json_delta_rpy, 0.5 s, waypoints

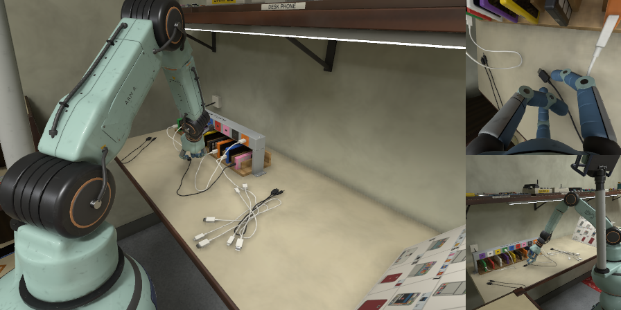R 432 423 44, 21 59 -78, -27 -73 -63, 34, tips 0 29 103, 20 12 147, -20 12 147. Base. Camera -15 -441 536, 54 70 -46, 80 -60 1

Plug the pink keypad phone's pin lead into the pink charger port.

{"arm": {"position": {"x": -2.7, "y": 19.6, "z": -20.6}, "rotation": {"roll": -0.4, "pitch": 0.3, "yaw": 1.1}, "thumb": {"thumb_x": 0.0, "thumb_y": 0.9, "thumb_z": -0.2}, "index": {"index_x": 0.0, "index_y": 0.2, "index_z": 0.0}, "middle": {"middle_x": -0.1, "middle_y": 0.2, "middle_z": 0.0}}, "base": {"forward": -0.1, "left": 0.0, "turn_left": 0.0}}
